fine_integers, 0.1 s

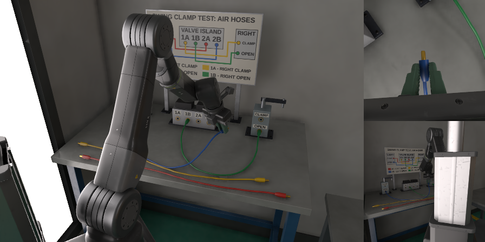R 604 253 947, 42 8 -91, 20 -98 1, 14. Base. Camera -45 -547 1562, 43 76 -49, 86 -50 -2
60441,25266,94747,-30149,-3119,-6729,1443,0,0,0

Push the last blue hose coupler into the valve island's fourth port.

58408,28203,93973,-29382,-5496,-6463,45,16,14,-5
